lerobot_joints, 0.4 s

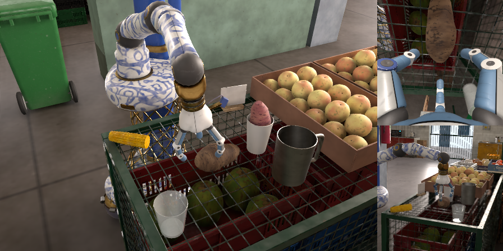R joints -48 59 -29 45 33 84 11, 526 409 94, -11 10 -99, 95 29 -8, 91, tips 0 -53 146, 46 27 146, -47 27 146. Torso joints 536. Camera 1204 577 673, -78 -23 -58, -28 96 -1
{"j1.pos": -48.5, "j2.pos": 58.9, "j3.pos": -28.8, "j4.pos": 44.8, "j5.pos": 32.7, "j6.pos": 83.5, "j7.pos": 10.5, "grip.pos": 64, "thumb_x.pos": 0.0, "thumb_y.pos": -53.5, "thumb_z.pos": 146.0, "index_x.pos": 46.4, "index_y.pos": 26.6, "index_z.pos": 146.3, "middle_x.pos": -46.9, "middle_y.pos": 27.1, "middle_z.pos": 146.4, "t1.pos": 536.4}

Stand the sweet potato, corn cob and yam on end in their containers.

{"j1.pos": -48.8, "j2.pos": 60.5, "j3.pos": -28.1, "j4.pos": 47.6, "j5.pos": 33.0, "j6.pos": 79.3, "j7.pos": 9.9, "grip.pos": 65, "thumb_x.pos": 0.0, "thumb_y.pos": -53.6, "thumb_z.pos": 146.0, "index_x.pos": 46.7, "index_y.pos": 26.7, "index_z.pos": 146.3, "middle_x.pos": -47.1, "middle_y.pos": 27.3, "middle_z.pos": 146.4, "t1.pos": 536.4}
